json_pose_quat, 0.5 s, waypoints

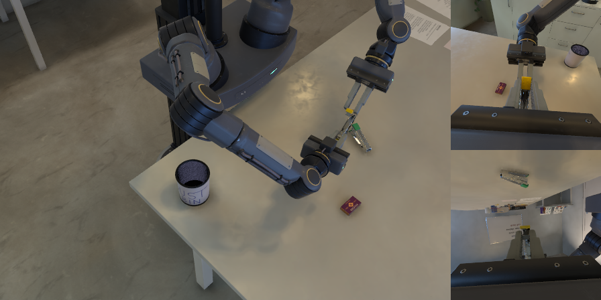R 508 -56 922, -18 96 -23, -98 -18 0, 12. L 498 -8 997, 15 -83 -53, -98 -18 -1, 17. Base. Camera 864 -846 1923, -43 43 -79, 71 70 0
{"right": {"position": [0.508, -0.056, 0.922], "rotation": [0.399, -0.603, 0.500, 0.476], "gripper": 0.012}, "left": {"position": [0.498, -0.008, 0.997], "rotation": [0.309, 0.670, -0.563, 0.374], "gripper": 0.017}, "base": [0.000, 0.000, 0.000]}

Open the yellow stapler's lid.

{"right": {"position": [0.510, -0.063, 0.926], "rotation": [0.453, -0.544, 0.455, 0.540], "gripper": 0.000}, "left": {"position": [0.493, 0.017, 1.032], "rotation": [0.443, 0.558, -0.467, 0.524], "gripper": 0.000}}
